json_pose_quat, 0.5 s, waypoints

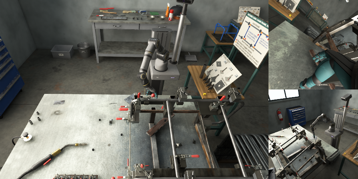R 464 -130 180, 0 0 -100, 47 88 -1, 75, tips 13 -4 104, 18 83 105, 3 83 105. Base. Camera 1550 -329 1198, -76 3 -66, 1 100 3
{"arm": {"position": [0.464, -0.130, 0.180], "rotation": [0.001, -0.240, -0.971, 0.003], "gripper": 0.075, "thumb": [0.013, -0.004, 0.104], "index": [0.018, 0.083, 0.105], "middle": [0.003, 0.083, 0.105]}, "base": [0.000, 0.000, 0.000]}

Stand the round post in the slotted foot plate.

{"arm": {"position": [0.506, 0.071, 0.209], "rotation": [-0.001, -0.111, -0.994, -0.001]}}
